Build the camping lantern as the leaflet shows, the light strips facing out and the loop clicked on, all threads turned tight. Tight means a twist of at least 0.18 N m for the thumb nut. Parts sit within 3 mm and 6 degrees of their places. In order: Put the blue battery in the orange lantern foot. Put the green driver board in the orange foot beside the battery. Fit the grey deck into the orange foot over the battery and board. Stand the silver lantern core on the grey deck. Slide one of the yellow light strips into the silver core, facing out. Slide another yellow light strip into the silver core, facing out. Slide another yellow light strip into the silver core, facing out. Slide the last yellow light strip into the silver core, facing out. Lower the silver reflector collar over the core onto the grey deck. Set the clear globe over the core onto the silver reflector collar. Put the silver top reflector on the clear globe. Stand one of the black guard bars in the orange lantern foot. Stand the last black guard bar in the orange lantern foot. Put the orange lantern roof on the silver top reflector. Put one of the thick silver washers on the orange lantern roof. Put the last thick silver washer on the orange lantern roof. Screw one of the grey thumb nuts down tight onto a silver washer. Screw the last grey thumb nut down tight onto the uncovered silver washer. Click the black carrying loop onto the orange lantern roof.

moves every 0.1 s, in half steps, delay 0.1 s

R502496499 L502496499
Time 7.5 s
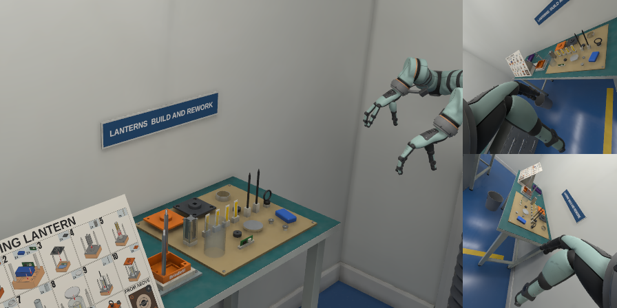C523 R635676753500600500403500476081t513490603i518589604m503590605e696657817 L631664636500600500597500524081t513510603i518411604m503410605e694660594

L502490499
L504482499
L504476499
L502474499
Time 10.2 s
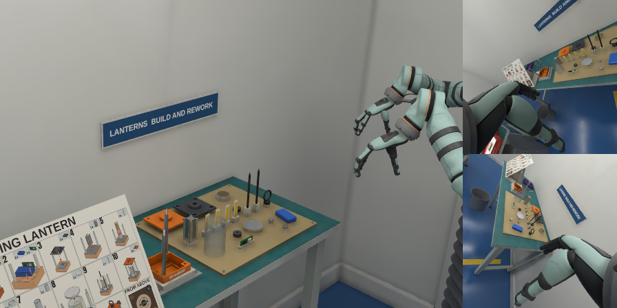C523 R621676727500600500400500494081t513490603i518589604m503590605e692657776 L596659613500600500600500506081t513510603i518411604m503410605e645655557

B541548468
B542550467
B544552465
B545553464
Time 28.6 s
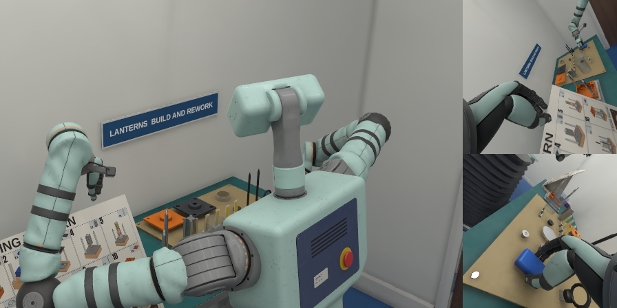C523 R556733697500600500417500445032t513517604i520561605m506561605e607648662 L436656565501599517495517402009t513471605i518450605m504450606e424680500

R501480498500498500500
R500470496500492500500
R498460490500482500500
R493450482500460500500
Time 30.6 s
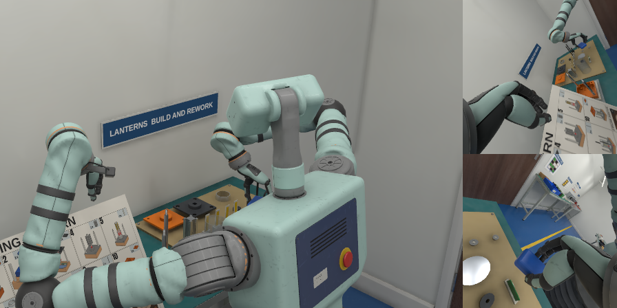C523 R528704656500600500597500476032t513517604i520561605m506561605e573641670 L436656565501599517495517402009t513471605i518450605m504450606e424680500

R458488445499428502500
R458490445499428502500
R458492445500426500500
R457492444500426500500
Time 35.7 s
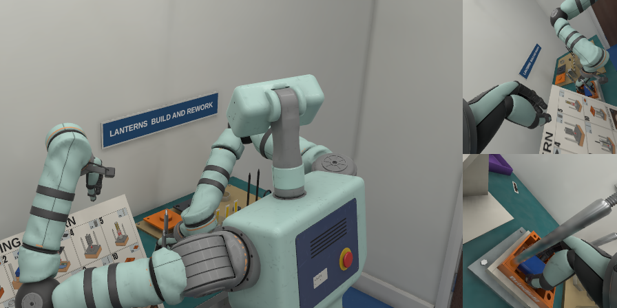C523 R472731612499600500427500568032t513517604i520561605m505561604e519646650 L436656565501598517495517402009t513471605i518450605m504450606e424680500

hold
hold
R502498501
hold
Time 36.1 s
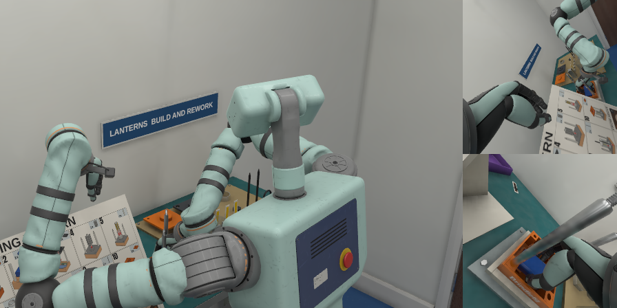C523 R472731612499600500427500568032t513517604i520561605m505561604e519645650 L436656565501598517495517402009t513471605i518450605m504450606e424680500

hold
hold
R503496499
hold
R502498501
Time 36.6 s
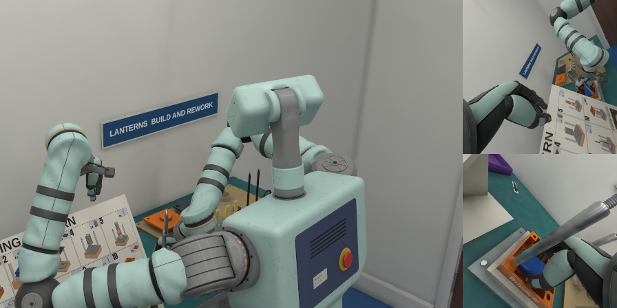C523 R472731612499600500427500568032t513517604i520561605m505561605e519645650 L436656565501598517495517402009t513471605i518450605m504450606e424680500

hold
hold
R503496499
hold
hold
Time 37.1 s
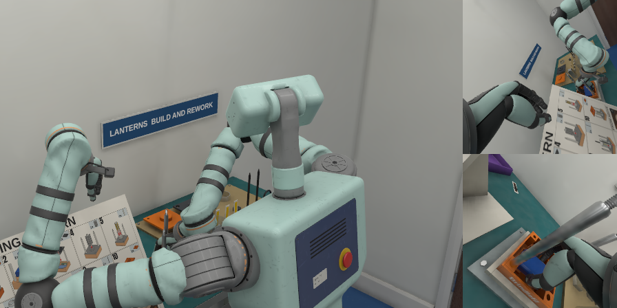C523 R472731612500600500427500568032t513517604i520561605m505561605e519645650 L436656565501598517495517402009t513471605i518450605m504450606e424680500

hold
R504504502500502500500t501511498i499495499m500495499
R504508502t500501500i500499500m500499500
Rt500499500i500501500m500501500
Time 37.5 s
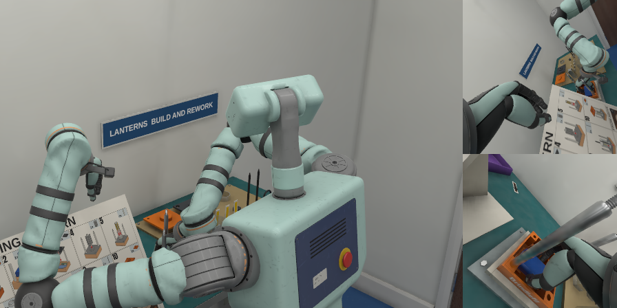C523 R472732612500600500427500569032t513516604i520561605m505561605e519645650 L436656565501598517495517402009t513471605i518450605m504450606e424680500

Rt500499500i500502500m500502500
R502488501500498500500t500498500i500502500m500502500
R502472501499500502500
R504462500501506503500
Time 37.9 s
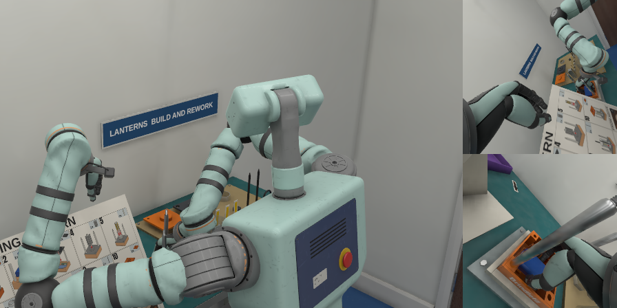C523 R472730612500600499427500568037t513514604i520563605m505564605e520643650 L436657565501599517495517402009t513471605i518450605m504450606e424680500

R512460498502514501500
R522462499500534500500i500501500m500501500
R537466501500554500500
R549468504500566500500
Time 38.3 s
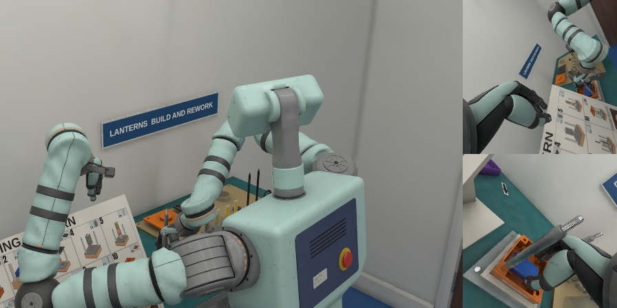C523 R475722612499600499441500581038t513514604i520564605m505564605e519638648 L436656565501598517495517402009t513471605i518450605m504450606e424680500

R557468509501574498500
R563470514501576498500
R567474516501576498500
R567476520501576498500e517512521
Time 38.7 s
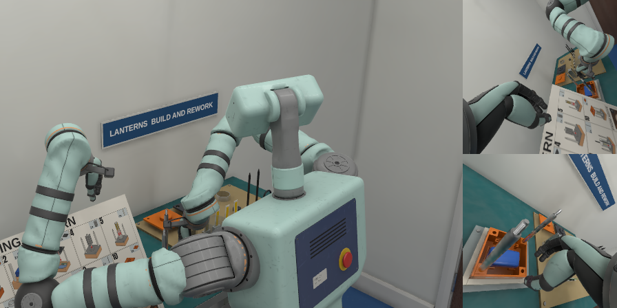C523 R487716615499600500492500600038t513514604i520564605m505565605e519635647 L436656565501598517495517402009t513471605i518450605m504450606e424680500

R565478526500576500500
R563482530500576500500
R562486533501576498500
R560488537499574497500
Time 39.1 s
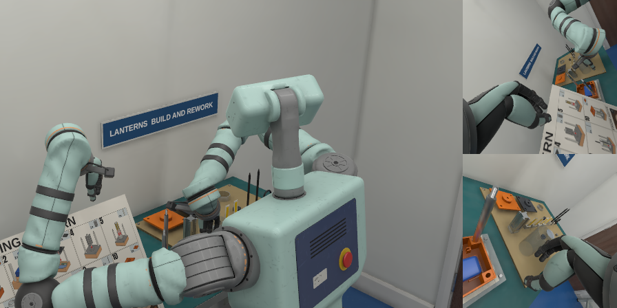C523 R501712620499600501548500588038t513514604i520564605m505565605e527639655 L436656565501598517495517402009t513471605i518450605m504450606e424680500

R559490541499576497500
R554492545501576498500e573530547
R549496547500574500500
R546500550500574500500
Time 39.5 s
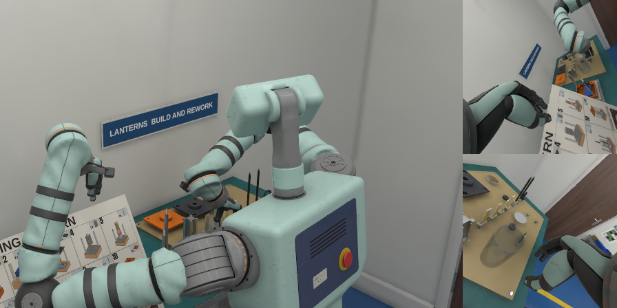C523 R513710630499600500588500547038t513514604i520564605m505565605e544645666 L436657565501598517495517402009t513471605i518450605m504450606e424680500

R544502554501574498500
R540506554501574498500
R534512552500574500500
R528518551500572500500
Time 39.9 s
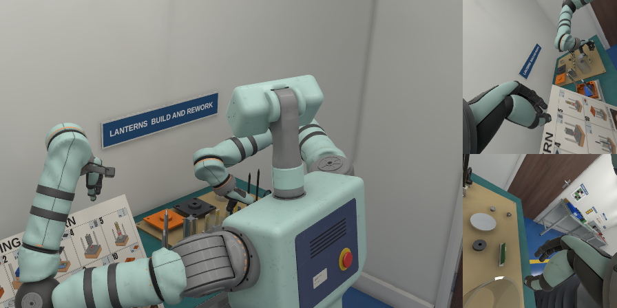C523 R522712642500600500600500491038t513514604i520564605m505565605e563650671 L436656565501598517495517402009t513471605i518450605m504450606e424680500

R522524549500572500500
R513534540502568501500
R507538529502560501500
R502536516500538500500
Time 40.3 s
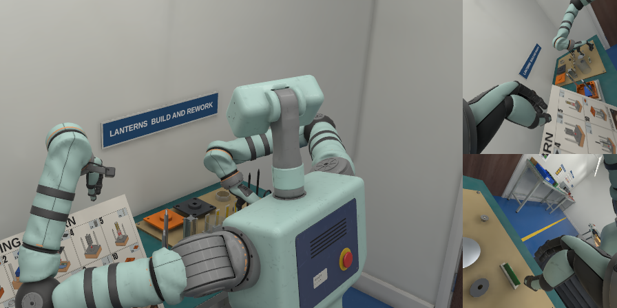C523 R526719652500600500581500442038t513514604i520564605m505565605e575657671 L436656565501599517495517402009t513471605i518450605m504450606e424680500

R498530506500516500500
R498520499
R500512496
hold
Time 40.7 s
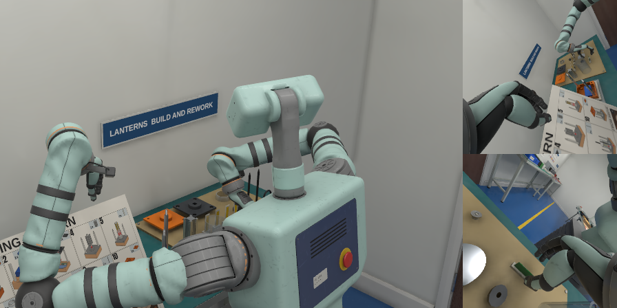C523 R525725654500600500573500432038t513514604i520564605m505565605e575660671 L436656565501599517495517402009t513471605i518450605m504450606e424680500

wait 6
R501498498
hold
hold
hold
R501510498t500506500i500495500m500494500
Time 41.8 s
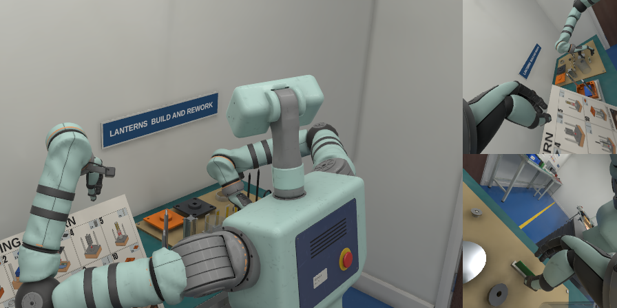C523 R525726653500600500573500432038t513514604i520564605m505565605e575661671 L436656565501599517495517402009t513471605i518450605m504450606e424680500

R499522497t500511500i500489500m500489500
R501522498t500505500i499498500m500498500
R501518498t500500501i499500500m500499500
R501512498t500503500i500496500m500496500
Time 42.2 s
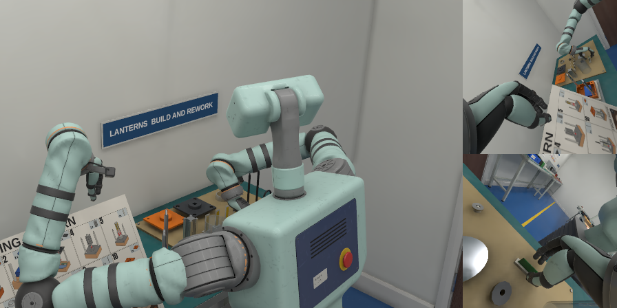C523 R525730653500600500573500432025t513521604i520558605m505558605e574663671 L436656565501599517495517402009t513471605i518450605m504450606e424680500

R501506498i500496500m500495500
Rt500505500i500495500m500496500
R503498499t501507499m500497499
Rt500501500m500499500
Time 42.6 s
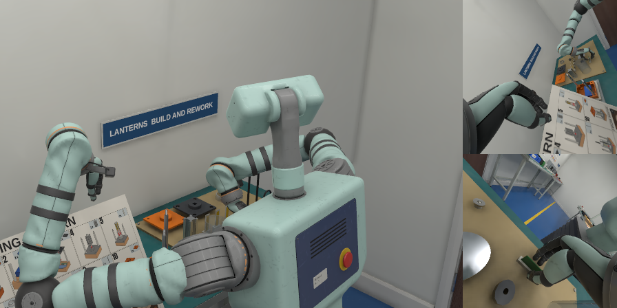C523 R525732653500600500573500432018t513524605i520554605m505554605e573664671 L436656565501599517495517402009t513471605i518450605m504450606e424680500

hold
Rt500501500i500498500m500498500
Rt500504500i500495500m500495500
Rm500495500
Rt500504500i500495500m500495500
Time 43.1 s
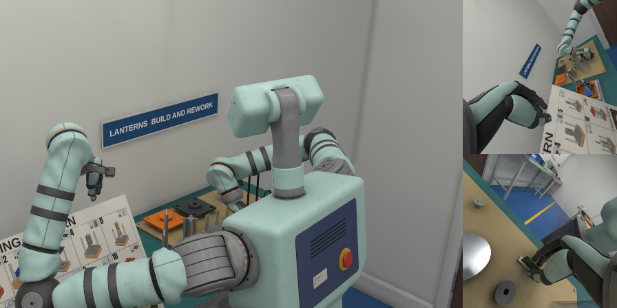C523 R525732653500600500573500432010t513528604i520551605m505550605e573664671 L436656565501599517495517402009t513471605i518450605m504450606e424680500

Rt500504500i500495500m500495500
Rt500504500i500495500m500495500
Rt500504500i500494500m500495500
Rt500503499i499498499m500499499
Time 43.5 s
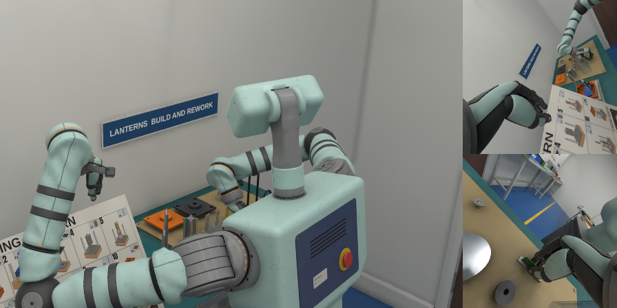C523 R525732653500600500573500432003t513531605i520546606m506545606e573664671 L436656565501599517495517402009t513471605i518450605m504450606e424680500

Rt500509497i499496498m499497498
Rt501514494i498494496m499495496
hold
Rt501516494i498492496m500493497
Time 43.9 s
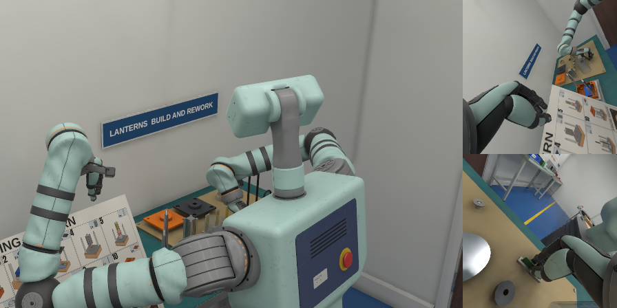C523 R525732653500600500573500432000t513532604i520545606m505545605e573664671 L436656565501599517495517402009t513471605i518450605m504450606e424680500

Rt501515495i498491497
hold
hold
R501488498
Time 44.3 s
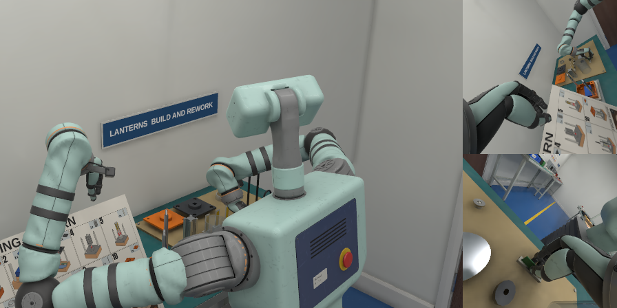C523 R525732653500600500573500432000t513532604i520545606m506545605e573664671 L436656565501599517495517402009t513471605i518450605m504450606e424680500

R501476498
R500466496
R496456489
R486444472500502500500
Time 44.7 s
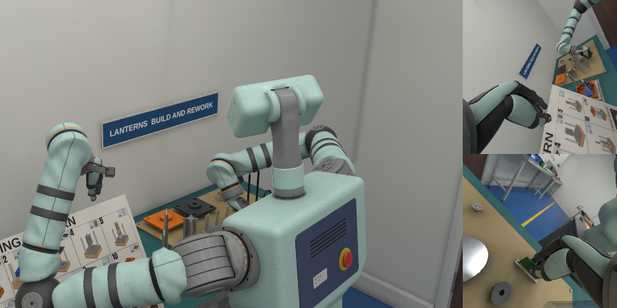C523 R525727653500600500573500432000t513532604i520545606m506545605e574661671 L436656565501599517495517402009t513471605i518450605m504450606e424680500

R476434455
R467434440498504499500
R460438432
R451446431498504499500
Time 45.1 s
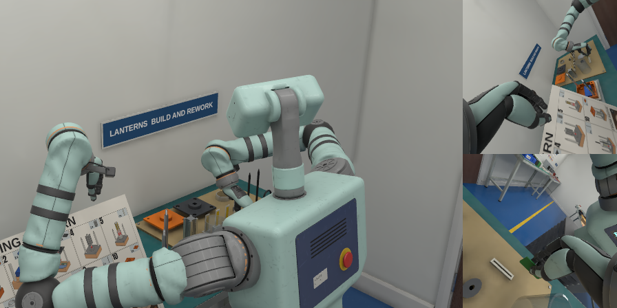C523 R518713642500600500572500430000t513532604i520545606m506545605e567658671 L436656565501599517495517402009t513471605i518450605m504450606e424680500

R445454430498504499500
R438462432498504499500
R431472433498504499500
R424488439498504499500t502515495m499492497
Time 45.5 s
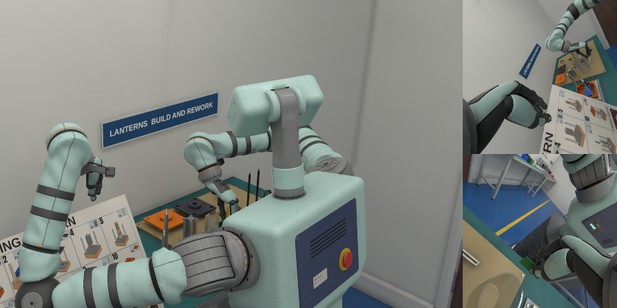C523 R505704627501600499570499429000t513532604i520545606m506545605e550660669 L436656565501599517495517402009t513471605i518450605m504450606e424680500

R418504447498504499500e410526466
R415520459499504502500
R416534472499504502500
R428540486
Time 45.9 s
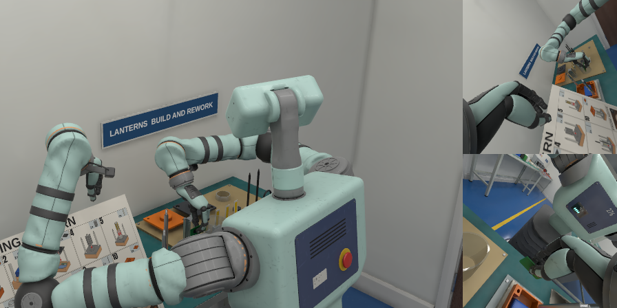C523 R487706617503600499568497427000t513532605i520545606m506544606e531665660 L436657565501599517495517402009t513471605i518450605m504450606e424680500

R441542496
R455536502
R469530506
R475526507
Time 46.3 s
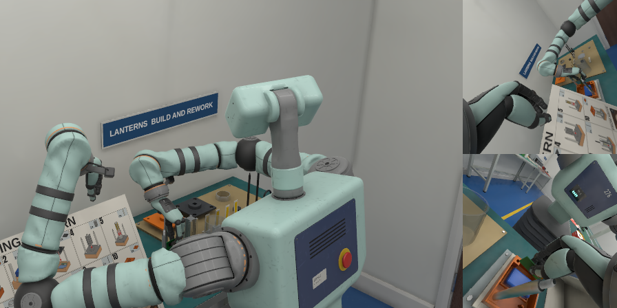C523 R474715615503600498568497426000t513532605i520545606m506544606e523667654 L436656565501599517495517402009t513471605i518450605m504450606e424680500

R475526507
R475526507
R477526508
R484522506
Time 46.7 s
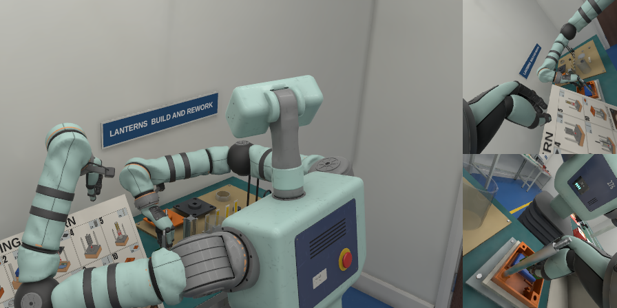C523 R468721617502600498568497426000t513532605i520545606m506544606e518669649 L436656565501599517495517402009t513471605i518450605m504450606e424680500

R489520504
R497514503
R502508501
hold
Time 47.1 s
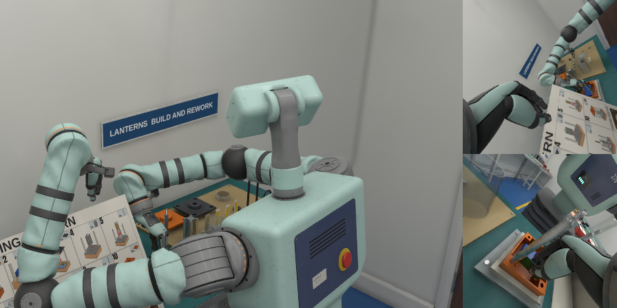C523 R466726618502600498568497426000t513532605i520545606m506544606e517670647 L436656565501598517495517402009t513471605i518450605m504450606e424680500

hold
hold
Rt503515494m498492495
hold
hold
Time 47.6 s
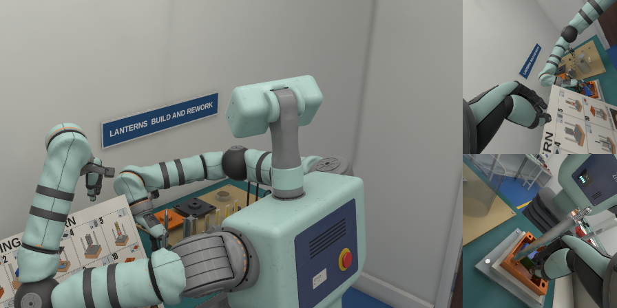C523 R466726618502600498568498426000t514532605i520545606m506544606e517671647 L436656565501598517495517402009t513471605i518450605m504450606e424680500

hold
Rm500494497
hold
R504498502
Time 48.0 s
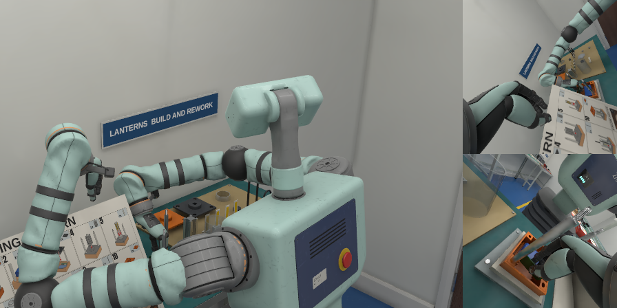C523 R466726618502600498568498426000t514532605i520545606m506544605e517671647 L436656565501598517495517402009t513471605i518450605m504450606e424680500

hold
R504498500
hold
Rt501515494
hold
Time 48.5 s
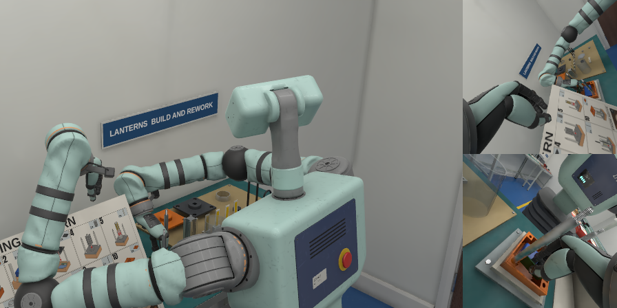C523 R466726618502600498568498426000t514532605i520545606m506544605e517671647 L436656565501598517495517402009t513471605i518450605m504450606e424680500

R504496500500496500500
R504498500498488499500
R503498499498484499500
R503498497498486499500
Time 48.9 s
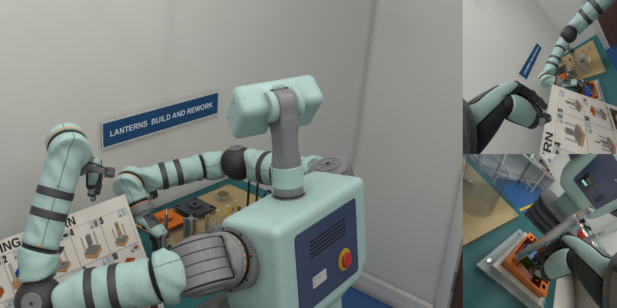C523 R466726618503600498573496432000t514532605i520545606m506544605e515669646 L436656565501599517495517402009t513471605i518450605m504450606e424680500

R503498497498488499500
R504498500498490499500
R504498500500494500500
hold
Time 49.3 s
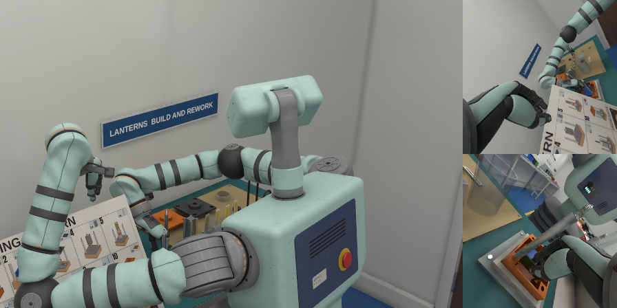C523 R466726617503600497578495437000t514532605i520545606m506544605e514668645 L436656565501598517495517402009t513471605i518450605m504450606e424680500

hold
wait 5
R504498502497500501500
hold
R504500500497502501500
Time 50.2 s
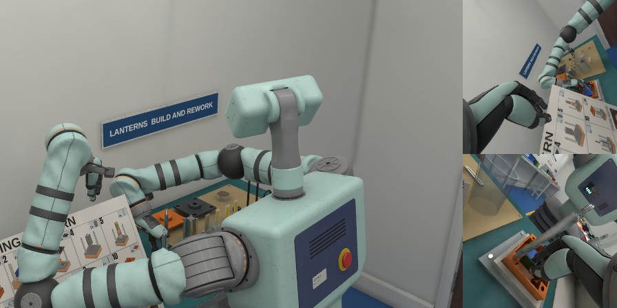C523 R466727618503600496578495437000t514532605i520545606m506544605e514669645 L436656565501598517495517402009t513471605i518450605m504450606e424680500

R503502499
R503502499500500500500
R504502500
hold
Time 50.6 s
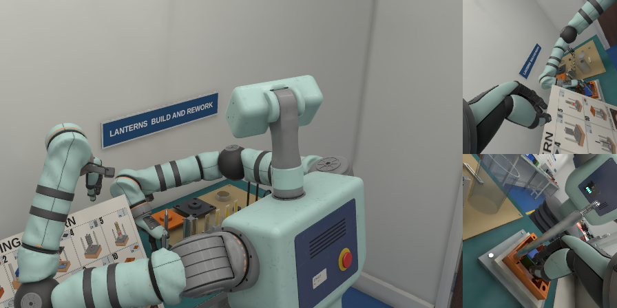C523 R466728618503600495577495437000t514532605i520545606m506544605e514669645 L436656565501598517495517402009t513471605i518450605m504450606e424680500

hold
hold
Rt500514495
hold
hold
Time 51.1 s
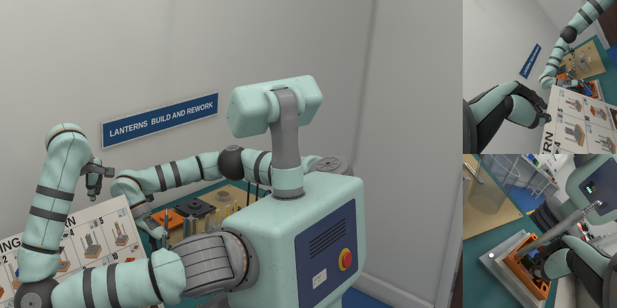C523 R466728618503600495577495437000t513532605i520545606m506544605e514669645 L436656565501598517495517402009t513471605i518450605m504450606e424680500

hold
R503498499
R503500499499502502500
R503504499
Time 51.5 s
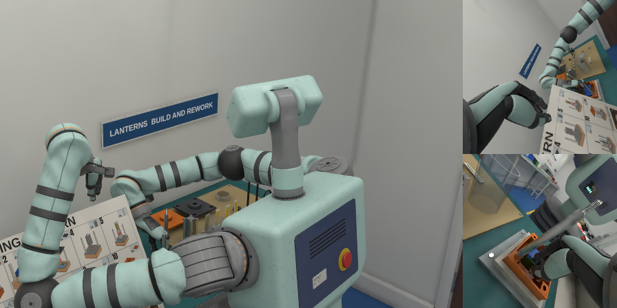C523 R466728617503600495577495436000t513532605i520545606m506544605e514670645 L436656565501598517495517402009t513471605i518450605m504450606e424680500

R504506500
R504506502
R502506501
R503502499
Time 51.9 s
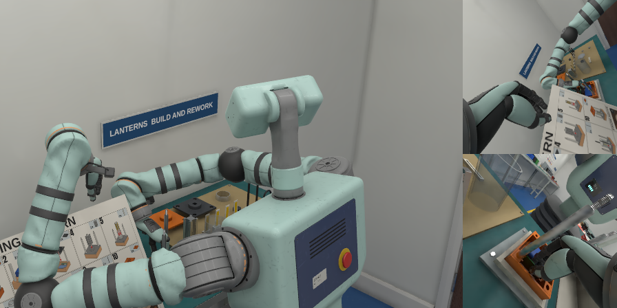C523 R466730618502600495577495436000t513532605i520545606m506544605e514671645 L436656565501598517495517402009t513471605i518450605m504450606e424680500

hold
hold
R504498500500502500500t501511497i499494498m499495498
Rt500504499i500498499m500498499
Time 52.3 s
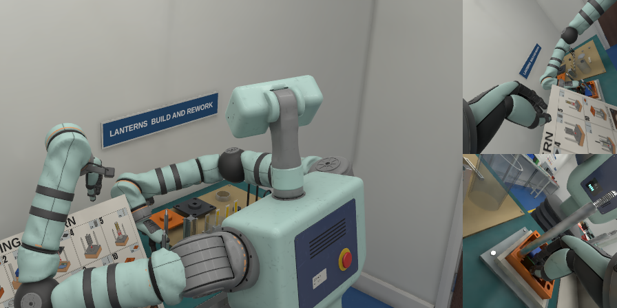C523 R466730618502600495577495436000t513532605i520545606m506544605e514671645 L436656565501598517495517402009t513471605i518450605m504450606e424680500

Rt500499500i500501500m500501500
R503496499i499502500m500502500
R503486499t500499500i499502500m500503500
R504476500t500498500i500503500m500503500
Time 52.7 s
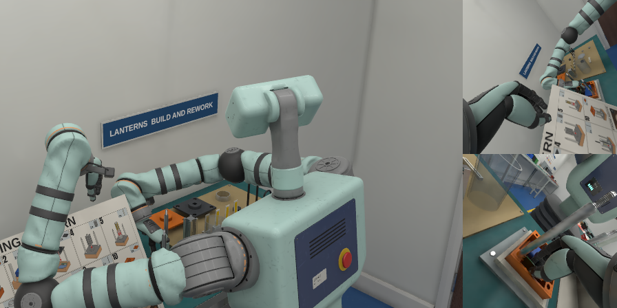C523 R466729617502600495576495435004t513530605i520547606m506546606e514671645 L436657565501598517495517402009t513471605i518450605m504450606e424680500

R504476500t500495500i500506500m500507500
R503480499
R503484499t499498499i500503499m499504500
R504488502
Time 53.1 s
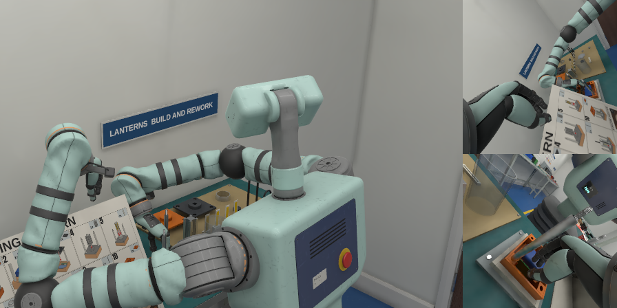C523 R466725617502600495576495435014t513525605i520552606m506552605e515668646 L436656565501598517495517402009t513471605i518450605m504450606e424680500

hold
Rt500501500
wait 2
R502476496t500494500i500506500m500506500
R498452495500498500500t500488500i500512500m500512500
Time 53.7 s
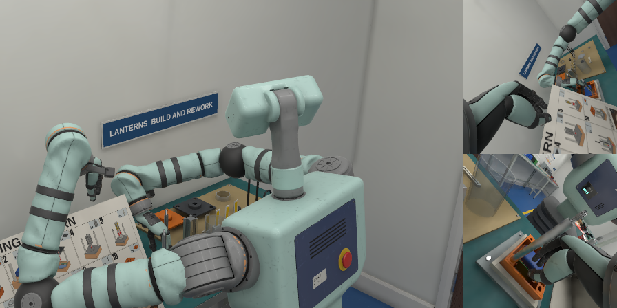C523 R466724618502600495576495435013t513527604i520553605m505552605e515667646 L436657565501598517495517402009t513471605i518450605m504450606e424680500

R495428496500492500500t500483500i500516500m500516500
R496410498500484500500t500485500i500514500m500514500
R500398504500474500500
R506398516502464501500
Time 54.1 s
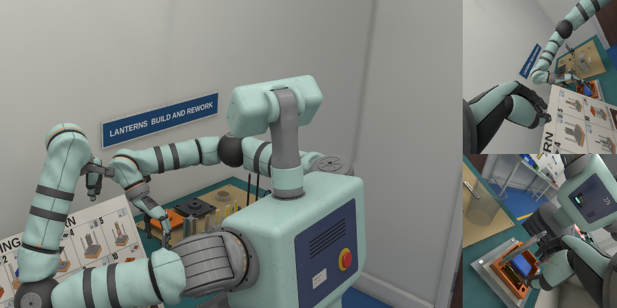C523 R464707617503600495582495443047t513510605i520569605m505569606e512653644 L436656565501598517495517402009t513471605i518450605m504450606e424680500

R512406532502454501500
R521418548502444501500
R527438568502436501500
R532458586502432501500
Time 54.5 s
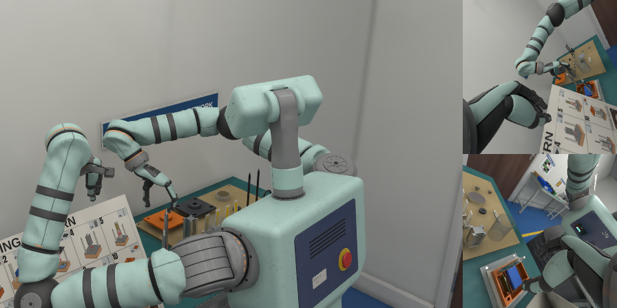C523 R467688626503600498597497477052t513507605i520571605m505571605e513632639 L436657565501598517495517402009t513471605i518450605m504450606e424680500

R534478598502434501500
R532492601502436501500
R530506602502440501500
R527516603501444503500
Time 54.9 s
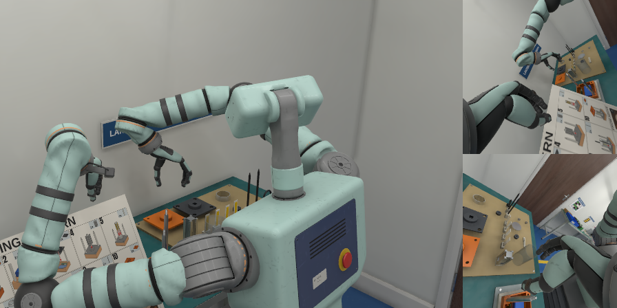C523 R473684647503600499597498526052t513507605i520571605m505571605e521623642 L436656565501598517495517402009t513471605i518450605m504450606e424680500

R525524603501448503500
R524532600502452501500
R523540597502456501500
R520546594501458503500
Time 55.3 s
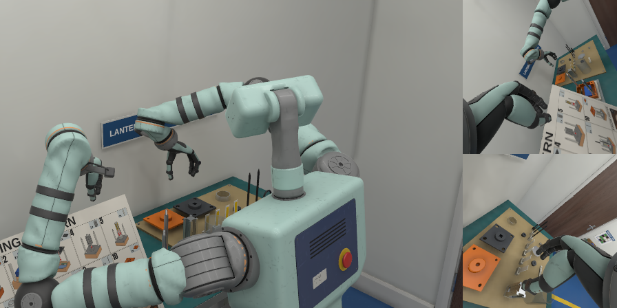C523 R478690669502600500580498560052t513507605i520571605m505571605e530624651 L436656565501598517495517402009t513471605i518450605m504450606e424680500

R520554589501460503500
R521562583501464503500e532548542
R519570578501468503500
R519576572501470503500
